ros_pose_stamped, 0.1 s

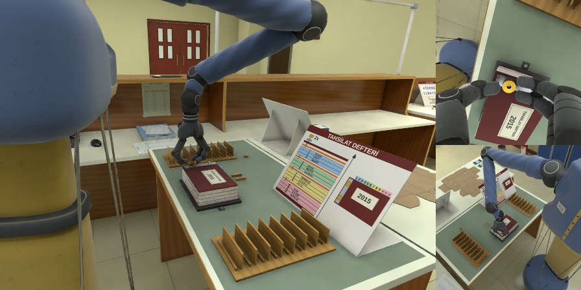R 370 -406 895, 0 0 -100, 52 -86 0, 28, tips 0 -26 158, 15 24 160, -15 24 161. Base. Camera -664 -379 1333, 94 -12 -33, -12 -99 3
pose: {position: {x: 0.3705, y: -0.4064, z: 0.8950}, orientation: {x: 0.963, y: 0.269, z: -0.001, w: 0.001}}
gripper: {position: 0.0276}
thumb: {thumb_x: 0.0000, thumb_y: -0.0259, thumb_z: 0.1585}
index: {index_x: 0.0152, index_y: 0.0241, index_z: 0.1601}
middle: {middle_x: -0.0152, middle_y: 0.0244, middle_z: 0.1605}
base: {forward: 0.0000, left: 0.0000, turn_left: 0.000}

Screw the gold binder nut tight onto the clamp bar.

pose: {position: {x: 0.3702, y: -0.4057, z: 0.8946}, orientation: {x: 0.964, y: 0.266, z: -0.001, w: 0.000}}
gripper: {position: 0.0241}
thumb: {thumb_x: 0.0000, thumb_y: -0.0229, thumb_z: 0.1585}
index: {index_x: 0.0152, index_y: 0.0221, index_z: 0.1601}
middle: {middle_x: -0.0152, middle_y: 0.0224, middle_z: 0.1605}
